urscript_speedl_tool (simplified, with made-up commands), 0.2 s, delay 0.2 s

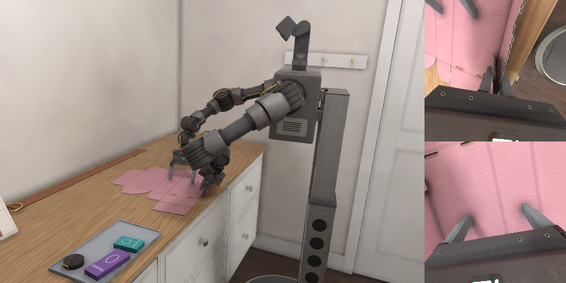R -129 690 1642, -10 94 -33, -96 0 28, 109. L -11 668 1490, -36 89 28, 87 43 -24, 15. Base. Camera 708, 1 28 96, 100 -4 0

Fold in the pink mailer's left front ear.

right: speedl(in_tool([0.000, 0.000, 0.000, 0.00, 0.00, 0.00]), a=5)
right: rq_move(1)
left: speedl(in_tool([-0.077, -0.037, -0.140, -0.42, -0.01, -0.05]), a=5)
left: rq_move(98)
set_base([0.000, 0.000, 0.00])
